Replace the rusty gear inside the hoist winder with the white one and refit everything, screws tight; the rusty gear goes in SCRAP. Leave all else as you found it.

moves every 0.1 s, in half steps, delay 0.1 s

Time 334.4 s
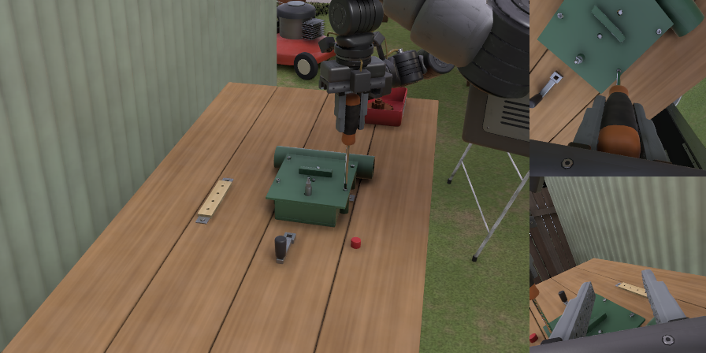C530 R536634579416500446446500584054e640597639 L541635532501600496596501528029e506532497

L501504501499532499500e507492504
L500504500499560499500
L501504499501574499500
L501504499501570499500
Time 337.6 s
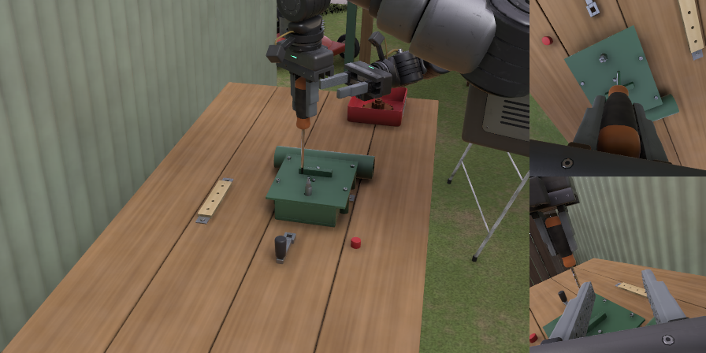C530 R535634579416500446446500584054e640597639 L519629538503600503431500572029e495537484

L466496509500392500500e493512493
L468498508501392501500e499500496
L468498508501394501500e503492500
L469496509503398500500e501498501
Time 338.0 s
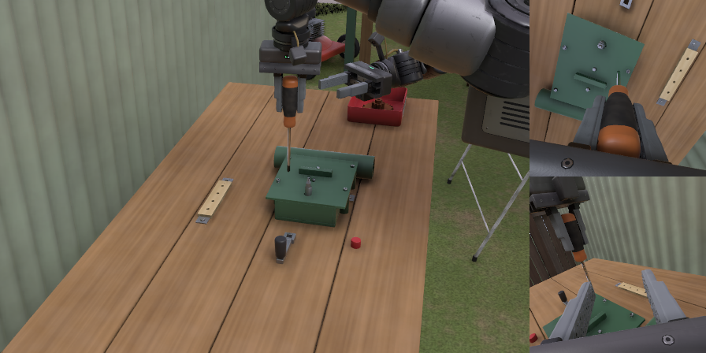C530 R535634579416500446446500584054e640597639 L512629540500600504400500502029e494539483

L476496507501416499500e499506501
L482498505500438500500
L490500502500466500500
hold
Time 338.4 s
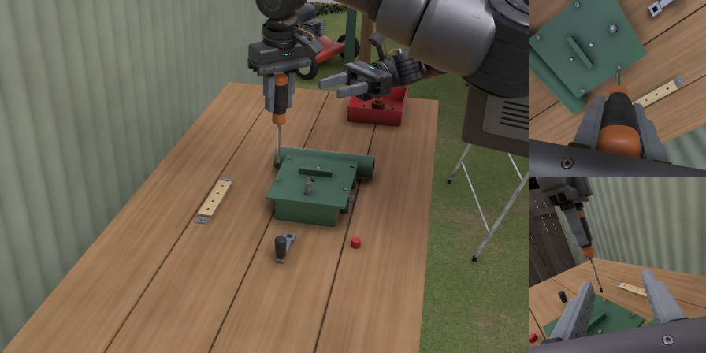C530 R535634579416500446446500584054e640597639 L507628542498600504414500449029e494539483

hold
hold
hold
L501514499
L503528497
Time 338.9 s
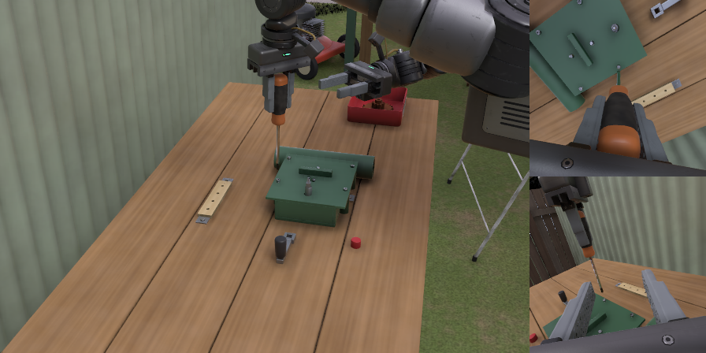C530 R535634579416500446446500584054e640597639 L507629541498600504415500448029e494540483

L503530497
L501520499
L500512500
L501508499
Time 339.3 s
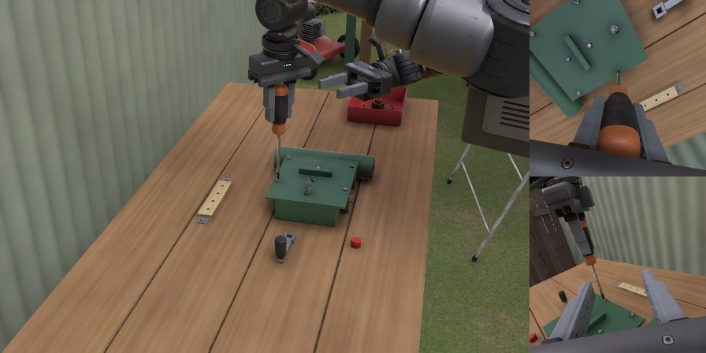C530 R535634579416500446446500584054e640597639 L508634541498600504415500448029e493543484

hold
hold
L500506500
hold
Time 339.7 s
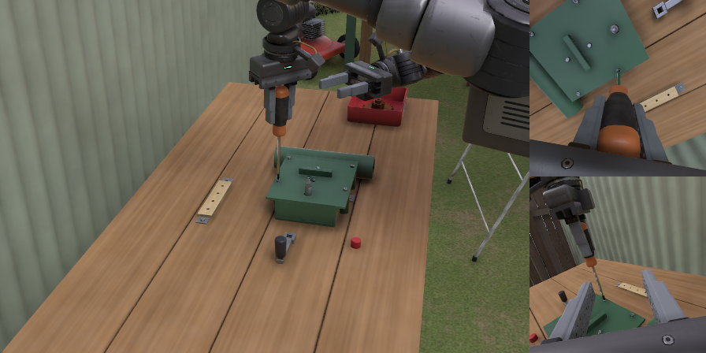C530 R536634579416500446446500584054e640597639 L508635541497600504415500448029e493544484

L500506500500506500500
L500506500500546500500
L500506500499588499500e501486496
L501506499499610499500
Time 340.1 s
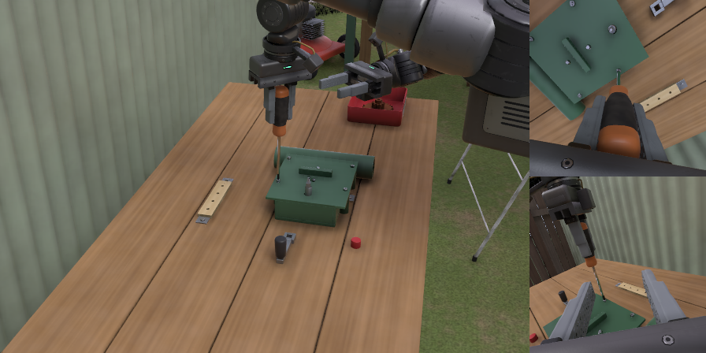C530 R536634579416500446446500584054e640597639 L508634541498600504409499459029e493544484

L501506499500616500500
L501504499500614500500e507478501
L501504499500616500500
L501504499500616500500
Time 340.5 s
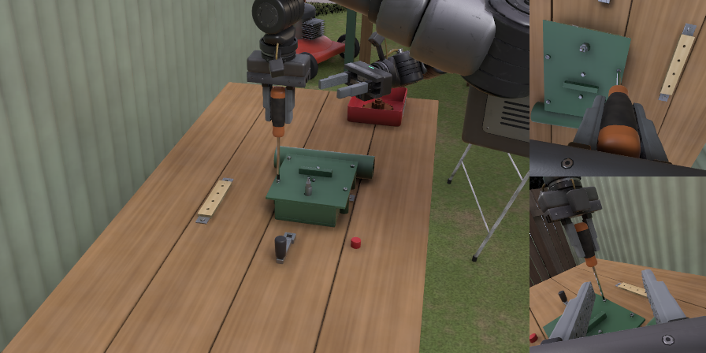C530 R535634579416500446446500584054e640597639 L508635541502600505407500538029e494539484

L501504499497616500500
L501504499497616500500e519478518
L501504499499614499500
L501504499500616500500e522474518
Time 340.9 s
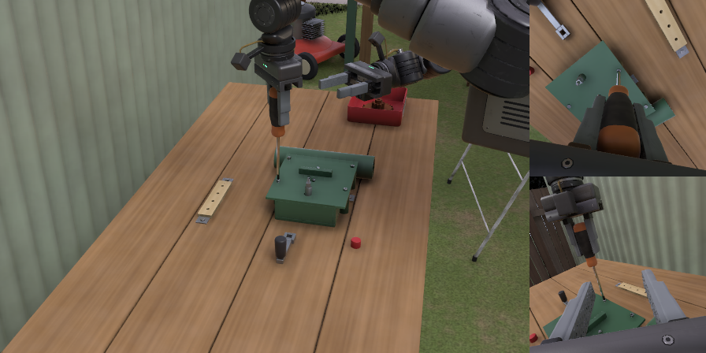C530 R535634579416500446446500584054e640597639 L508635541504600502466500594029e497535486

L501504499500616500500
L501504499499616499500e513492515
L500504500499614499500
L499504499499616499500e507498510
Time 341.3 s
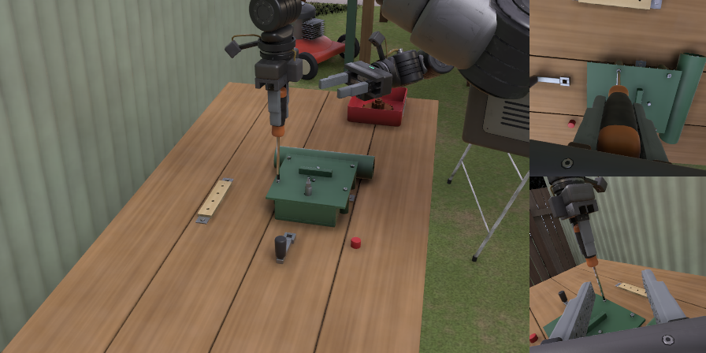C530 R536634579416500446446500584054e640597639 L508635541504600498547500588029e501531490

L500504497499614499500e504502507
L500504497499616499500e500506506
L499504499499616499500
L499504499499614499500e503502506
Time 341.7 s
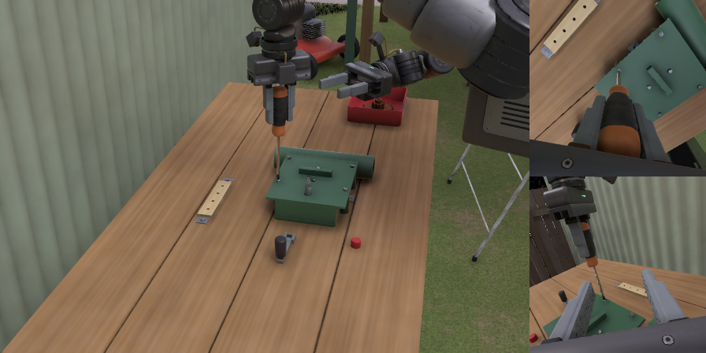C530 R536634579416500446446500584054e640597639 L508635541500600496597501524029e502530491

L500504500499614499500
L500504500499616499500e499502499
L500504500499616499500
L500504500499616499500e494504494
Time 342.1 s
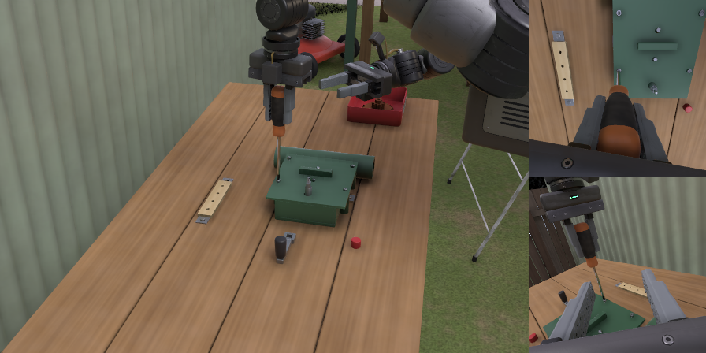C530 R536634579416500446446500584054e640597639 L508635541497600496583501444029e503529492

L500504500499614499500
L500504500499616499500
L500502500499606499500
L500496500499556499500
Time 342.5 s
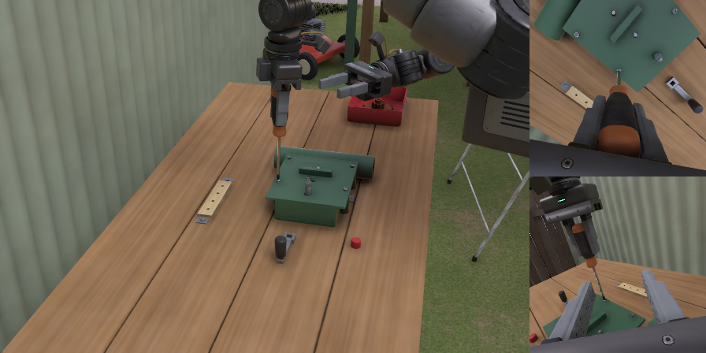C530 R535634579416500446446500584054e640597639 L507635541495600500514501401029e503528491

L500490500499496499500
L500490500499440499500
L500494497500404500500
L500498497501390501500
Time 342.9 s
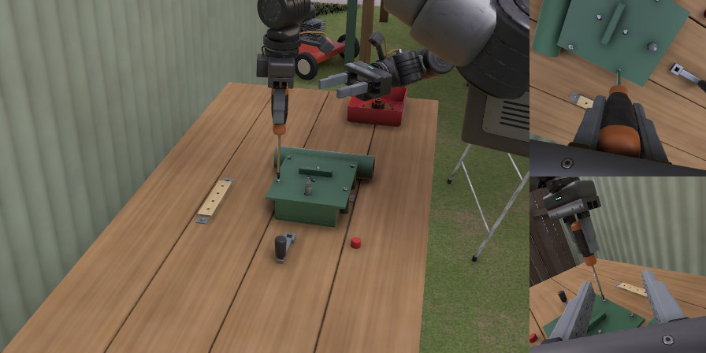C530 R535634579416500446446500584054e640597639 L507634541496600499508500400029e503527491

L500500497501388501500
L501500499500388500500
L501500499500386500500e490520499
L503500500500386500500
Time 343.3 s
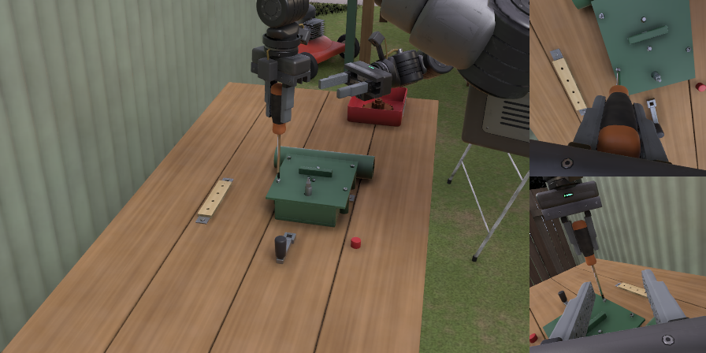C530 R535634579416500446446500584054e640597639 L508633540497600497571500430029e500532490

L503500500501386501500
L500500500501386501500
L500500500500386500500e487518490
L501500499500386500500
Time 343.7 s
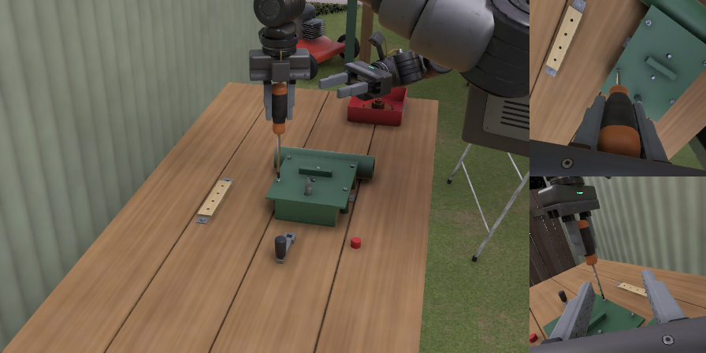C530 R535634579416500446446500584054e640597639 L508634541501600496599500516029e497537489

L503498500500386500500e487518487
L501498501500386500500
L500498503501386501500
L500500500501386501500e490506485
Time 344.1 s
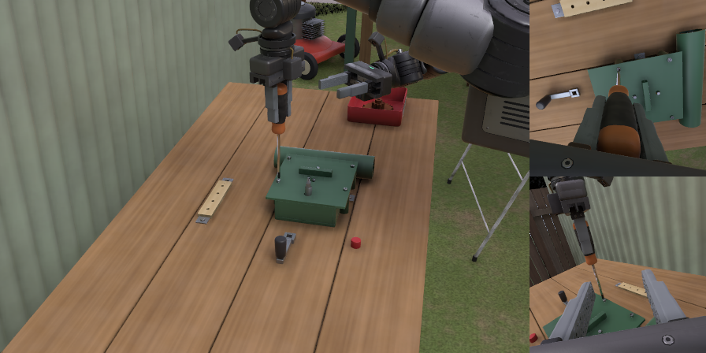C530 R535634579416500446446500584054e640597639 L508633541504600497563500578029e495541486

L500500500500384500500e494500489
L500500500500386500500
L501500501500386500500e494502492
L500500500501386499500e497494492
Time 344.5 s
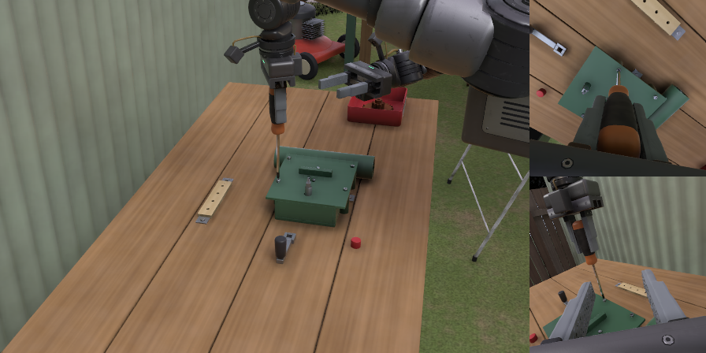C530 R535634579416500446446500584054e640597639 L508633541504600501474500597029e493544484

L499498501500386500500
L500500500500386500500e499498496
L500500500500394500500
L500506500500432500500
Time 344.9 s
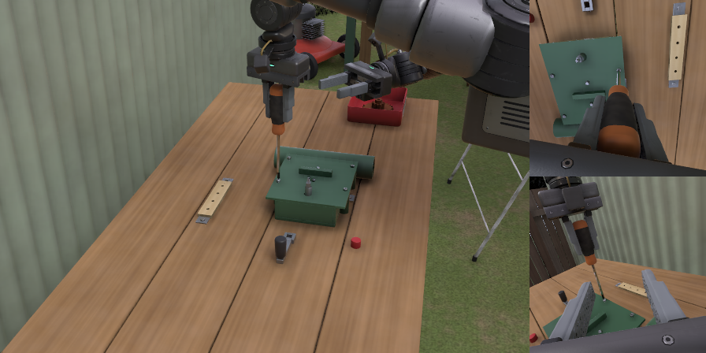C530 R535634579416500446446500584054e640597639 L508634541502600504411500545029e492544483

L500512500
L500510500
L500504500500500500500
hold
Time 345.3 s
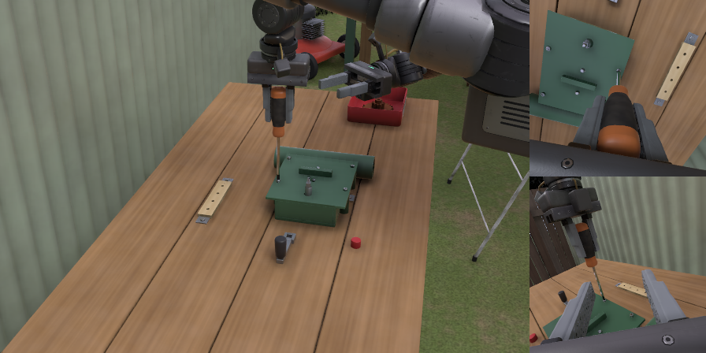C530 R535634579416500446446500584054e640597639 L508635541501600504401500517029e492545483

hold
L501504499500546500500e503490500
L501504499500594500500
L501504499500616500500
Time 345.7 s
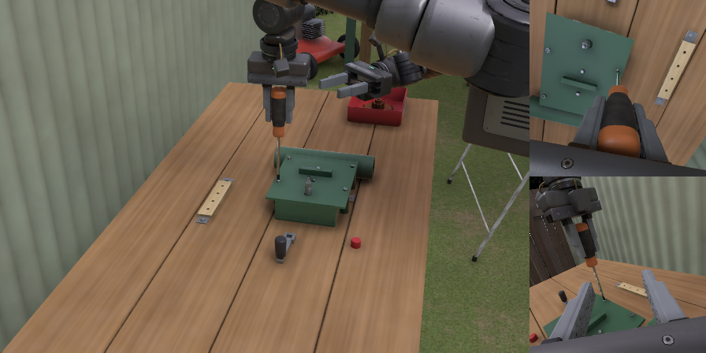C530 R535634579416500446446500584054e640597639 L508635541501600504404500528029e492544483

L501504499499616499500e511478511
L501504499499616499500
L501504499500616500500
L501504499500616500500
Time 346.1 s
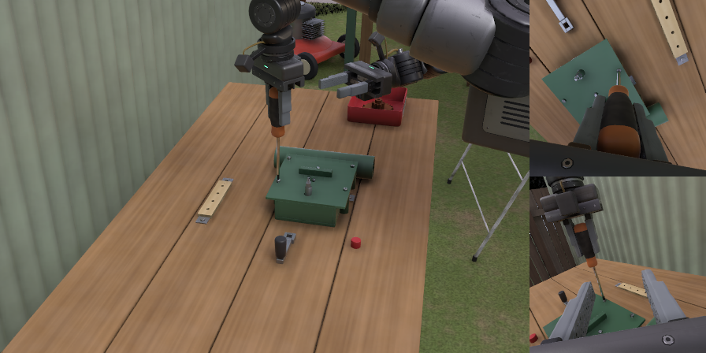C530 R535634579416500446446500584054e640597639 L508635541504600502456500590029e494540485

L501504499499616499500e519476518
L500504497499616499500
L501504499499616499500
L500504497499616499500e523474519
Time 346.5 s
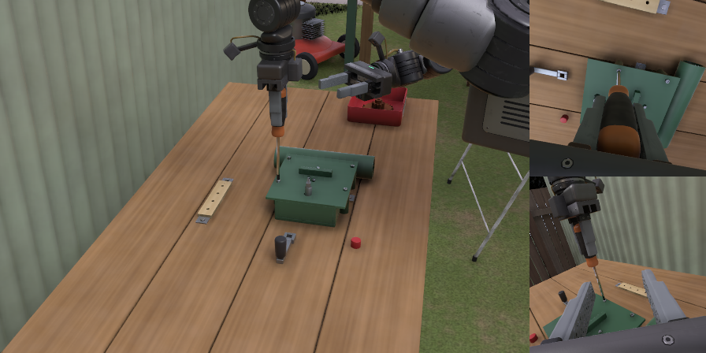C530 R535634579416500446446500584054e640597639 L508635541504600498537500593029e498535488

L500504497499616499500
L500504497499616499500e511492511
L500504500499616499500
L499504499499616499500e501504504
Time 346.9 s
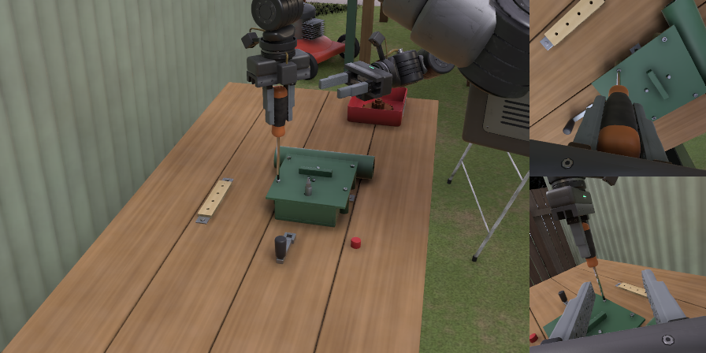C530 R536634579416500446446500584054e640597639 L508635541502600496590500544029e502530491

L499504499499616499500
L499504499500614497500e499502499
L500504500499616499500e499500499
L500504500499618499500e497502497
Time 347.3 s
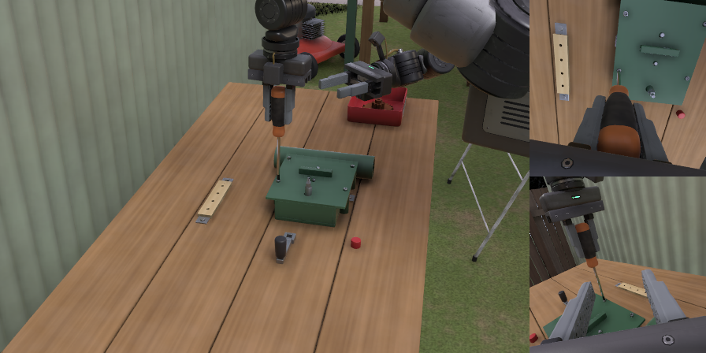C530 R536634579416500446446500584054e640597639 L508635541498600496589500454029e503530492

L500504500499616499500e497500497
L500504500499614499500e493504493
L500502500499606499500
L500496500499556499500
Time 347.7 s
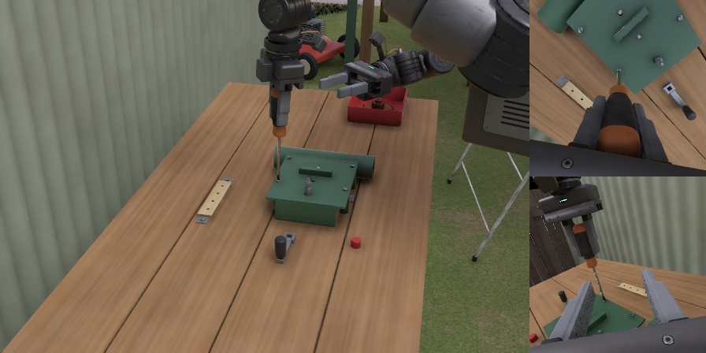C530 R536634579416500446446500584054e640597639 L508635541495600499525500403029e502529491

L501490499499498499500
L501490499499440499500
L500494497500404500500
L499498499501390501500
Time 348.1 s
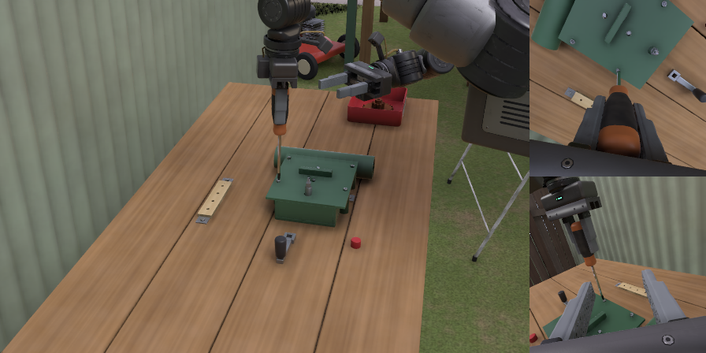C530 R535634579416500446446500584054e640597639 L508634541496600499519499402029e502529491

L500500500501388501500
L501500499501386501500
L501500499500386500500
L501500499500386500500
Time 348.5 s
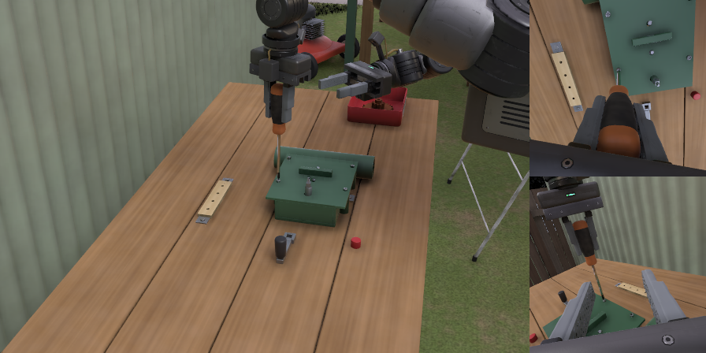C530 R535634579416500446446500584054e640597639 L508634541498600496585500447029e499534490

L501500499500386500500e491514494
L501500499501386501500
L501498501501388501500
L501500501500386500500
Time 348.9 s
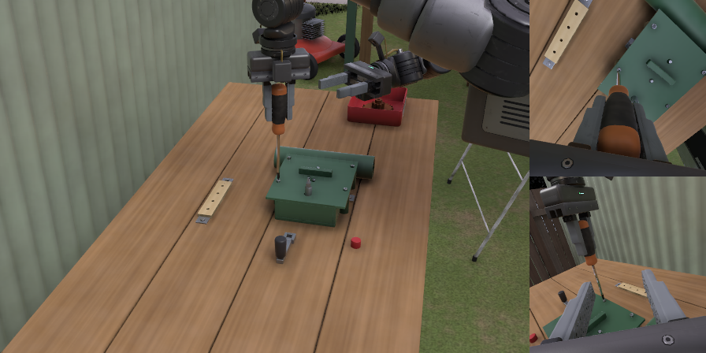C530 R535634579416500446446500584054e640597639 L508634540501600496596500527029e497539488

L501500501500386500500e490516490
L503500500500386500500e494500489
L500498500500386500500
L501498501500386500500e490510487
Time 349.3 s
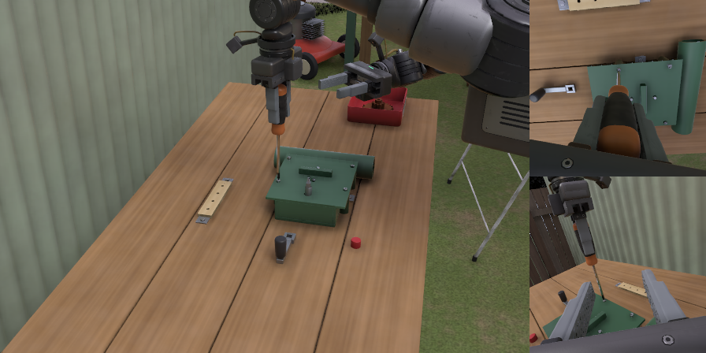C530 R535634579416500446446500584054e640597639 L508634541504600498545500590029e494542486

L501500501500386500500e494500489
L500500500501386501500
L500500500501386501500e493510490
L500500500500386500500e497498494
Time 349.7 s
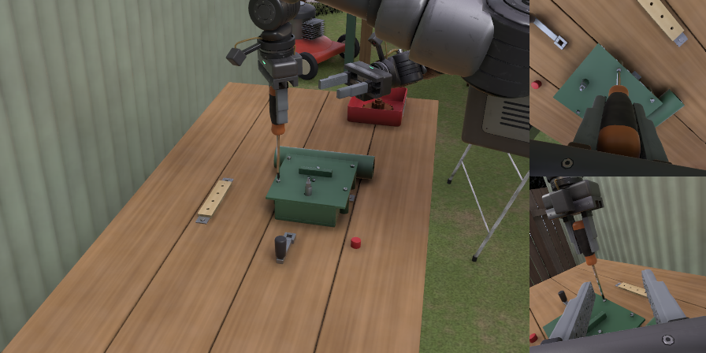C530 R535634579416500446446500584054e640597639 L508634541505600501473500596029e493544484

L499498501501386499500
L499498501501386499500e500496497
L500502500500392500500e504492504
L500506500500432500500
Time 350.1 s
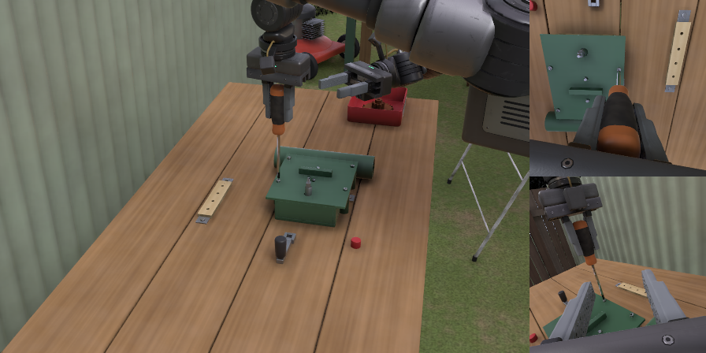C530 R535634579416500446446500584054e640597639 L508634541502600505406500535029e492544482

L501512499
L499510499500496500500
hold
hold
